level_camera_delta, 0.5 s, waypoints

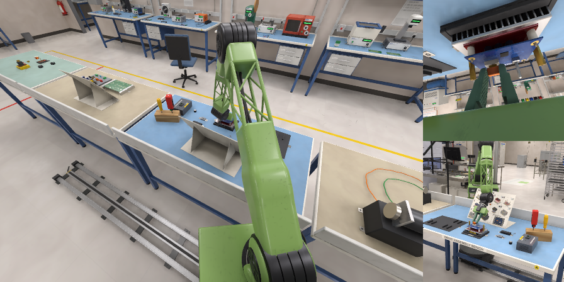R 133 781 962, 33 71 63, -89 0 46, 23. Base. Camera 852, 0 74 68, 100 0 0

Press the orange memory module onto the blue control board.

R500510500500500500477 B500500500
